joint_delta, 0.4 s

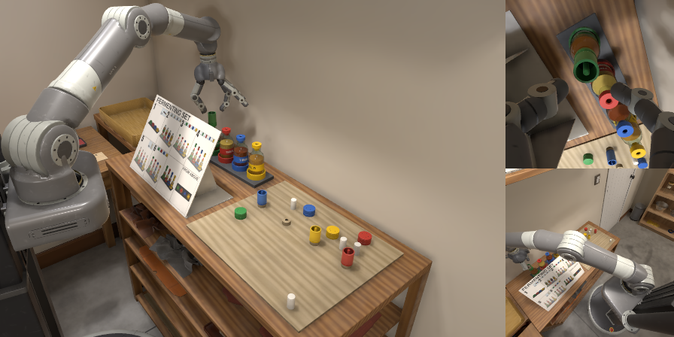R joints -44 56 -6 52 -21 84 28, 621 479 220, 5 -1 -100, 97 -22 5, 47, tips 0 -36 175, 30 121 160, 0 34 178, -30 121 160. Torso joints 810. Base. Camera 140 -897 796, 37 78 -50, 91 -42 1

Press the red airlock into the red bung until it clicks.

R558410504664528408469501t500499500i500503497m500500500r500503498 B500500500
